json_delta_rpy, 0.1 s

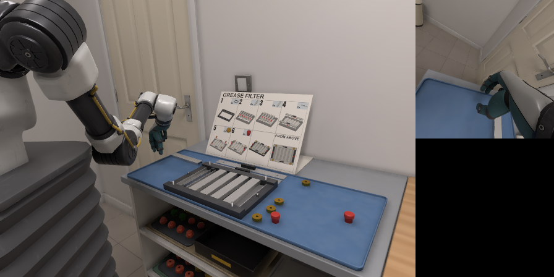R 585 -115 922, 0 0 -100, 75 67 0, 31, tips 15 24 124, 23 70 125, 6 70 125, -10 40 66, -21 39 60. Base. Camera -397 -511 1284, 94 17 -30, 16 -98 -7

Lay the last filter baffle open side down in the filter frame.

{"arm": {"position": {"x": 3.7, "y": -8.1, "z": -0.3}, "rotation": {"roll": -0.2, "pitch": -0.3, "yaw": -5.7}}}
